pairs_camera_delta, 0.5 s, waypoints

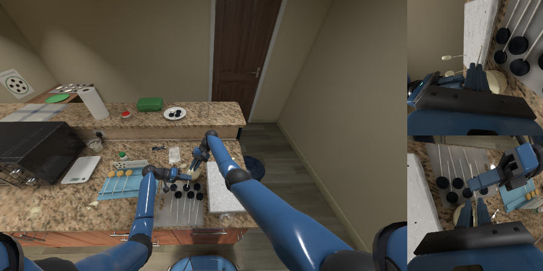R -63 195 815, -48 86 19, -86 -42 -28, 15. L -86 250 795, 87 27 41, -49 60 64, 3. Base. Camera 1775, 0 -72 -69

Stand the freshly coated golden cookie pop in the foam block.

R: position x=-8 y=+11 z=+3 rotation rx=+0.0 ry=+0.0 rz=+0.0 | L: position x=+0 y=+0 z=+0 rotation rx=+0.1 ry=+0.0 rz=-0.1 grip=+3 | base forward=+0 left=+0 turn_left=+0.0
